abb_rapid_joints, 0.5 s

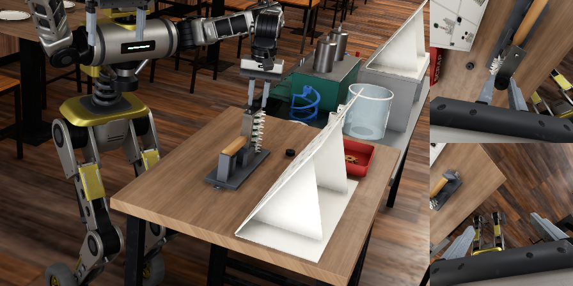R joints 152 25 -137 59 -39 110 -161, 445 -260 365, 0 0 -100, 0 -100 0, 110. L joints 116 27 -102 76 -68 96 0, 506 146 169, 0 0 -100, -73 -69 0, 26. Torso joints 319. Base. Camera 1616 -908 741, -70 58 -42, 60 79 10
T_ROB_R: MoveAbsJ [152.3,25.2,-136.7,58.9,-39.1,110.2,-160.5], vmax, fine, tool0;
T_ROB_R: g_MoveTo 110.0;
T_ROB_L: MoveAbsJ [115.9,27.4,-101.7,75.5,-68.2,96.4,0.5], vmax, fine, tool0;
T_ROB_L: g_MoveTo 25.7;
Set_torso [318.7];
Set_base [0.0,0.0,0.0];

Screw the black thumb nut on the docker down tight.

T_ROB_R: MoveAbsJ [152.3,25.0,-136.7,58.6,-39.1,110.4,-160.6], vmax, fine, tool0;
T_ROB_L: MoveAbsJ [112.7,27.8,-96.3,75.4,-71.7,99.2,-59.7], vmax, fine, tool0;
T_ROB_L: g_MoveTo 13.7;
Set_torso [317.5];
Set_base [0.2,-0.1,0.0];
